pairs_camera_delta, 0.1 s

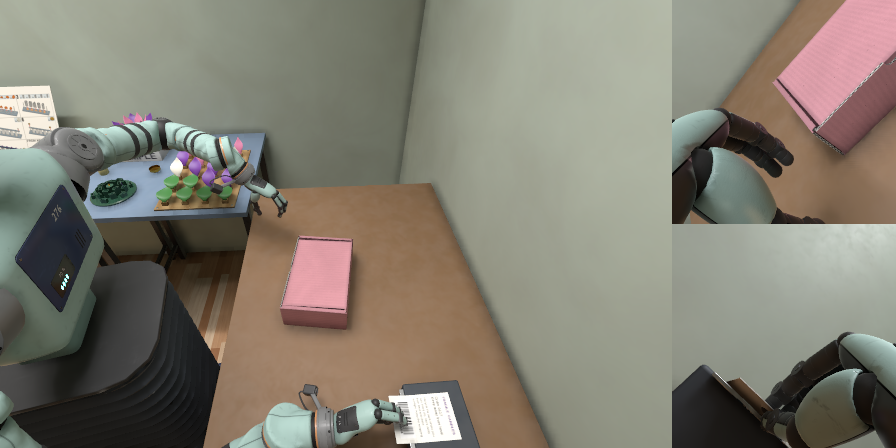R 110 344 572, 86 33 39, 51 -65 -56, 0, tips 12 35 103, 17 43 104, 2 45 105. L -187 -32 903, 2 73 68, -99 -5 9, 46, tips 13 -10 104, 17 -69 105, 3 -69 106. Base. Camera 725, -1 -73 -68

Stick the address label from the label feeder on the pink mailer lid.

R: position x=-5 y=-5 z=-6 rotation rx=+0.0 ry=-0.3 rz=+0.4 thumb thumb_x=+4 thumb_y=+24 thumb_z=-13 index index_x=+0 index_y=-16 index_z=-9 middle middle_x=+2 middle_y=-14 middle_z=-8 | L: position x=+1 y=+0 z=+0 rotation rx=+0.1 ry=-0.1 rz=+0.0 grip=+1 thumb thumb_x=+0 thumb_y=+0 thumb_z=+0 index index_x=+0 index_y=+0 index_z=+0 middle middle_x=+0 middle_y=+0 middle_z=+0 | base forward=+0 left=+0 turn_left=+0.0
